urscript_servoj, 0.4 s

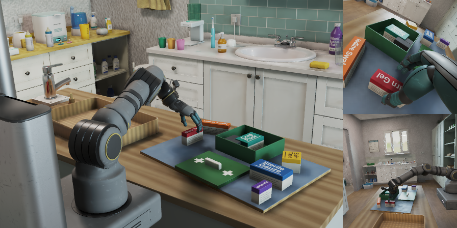R joints -9 69 39 47 -75 91 149, 612 117 72, 34 -5 -94, -15 -99 0, 58, tips 13 4 104, 18 74 105, 3 74 105. Torso joints 577. Base. Camera -588 -741 657, 74 58 -34, 61 -79 -3
servoj([-0.1606, 1.2096, 0.6776, 0.8277, -1.3176, 1.5893, 2.6049])
rq_move(73)
set_thumb([0.013, 0.004, 0.104])
set_index([0.018, 0.074, 0.105])
set_middle([0.003, 0.074, 0.105])
set_torso([0.577])
set_base([0.000, 0.000, 0.0000])

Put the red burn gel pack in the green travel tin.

servoj([-0.1613, 1.2317, 0.6709, 0.8373, -1.3229, 1.5682, 2.6271])
rq_move(121)
set_thumb([0.013, 0.011, 0.105])
set_index([0.018, 0.065, 0.105])
set_middle([0.003, 0.064, 0.105])
set_base([0.000, 0.000, -0.0001])
